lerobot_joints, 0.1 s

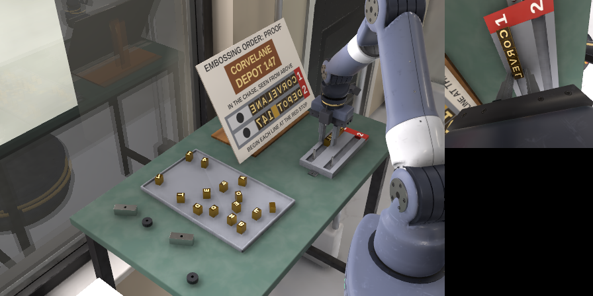R joints 62 48 86 0 46 -131, 281 -419 35, 0 0 -100, -93 36 0, 27. Torso joints 551. Base. Camera 212 780 874, 25 -76 -60, -95 -30 -2
{"j1.pos": 62.2, "j2.pos": 47.9, "j3.pos": 85.8, "j4.pos": 0.0, "j5.pos": 46.0, "j6.pos": -131.2, "grip.pos": 25, "t1.pos": 550.8, "forward.pos": 0.0, "left.pos": 0.0, "turn_left.pos": 0.0}

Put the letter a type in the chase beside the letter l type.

{"j1.pos": 62.2, "j2.pos": 47.1, "j3.pos": 85.9, "j4.pos": 0.0, "j5.pos": 46.7, "j6.pos": -131.2, "grip.pos": 25, "t1.pos": 550.8, "forward.pos": -0.1, "left.pos": 0.0, "turn_left.pos": 0.0}
